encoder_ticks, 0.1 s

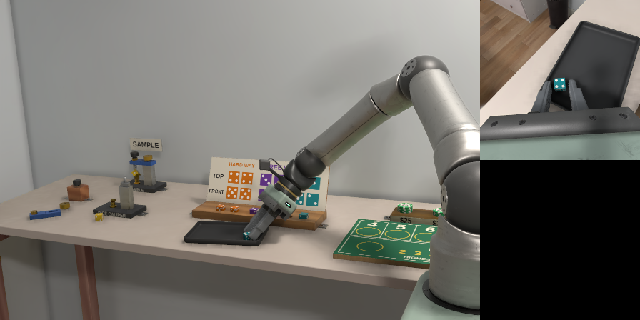R joints 71 63 41 86 14 39 -102, 577 -309 825, 53 47 -71, 66 -75 0, 28. Torso joints 499. Base. Camera -42 1052 1374, 41 -88 -24, -91 -41 -5
2854,2768,2517,3029,2212,2491,892,28,499,0,0,2048

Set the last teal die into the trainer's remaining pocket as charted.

2854,2765,2516,3032,2211,2485,891,0,499,0,0,2048
